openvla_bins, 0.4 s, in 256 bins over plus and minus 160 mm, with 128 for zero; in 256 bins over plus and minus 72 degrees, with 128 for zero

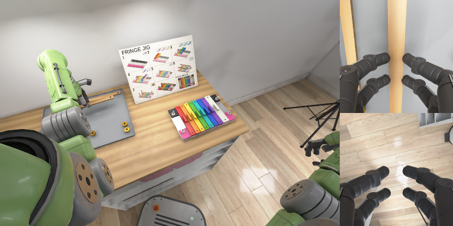R 563 171 553, 0 60 80, -20 -79 59, 18, tips 18 -17 147, 18 17 146, -18 17 146, -18 -17 146. L -447 -45 753, 0 59 81, 41 74 -54, 16, tips 18 15 146, 18 -17 146, -18 -16 146, -18 16 146. Base. Camera 665, 0 -59 -81

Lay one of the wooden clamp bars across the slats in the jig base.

128 128 128 128 128 128 37 128 128 128 128 128 128 128 128 128 128 128 128 216 125 129 128 128 128 3 128 128 128 128 128 128 128 128 128 128 128 128 128 128 128
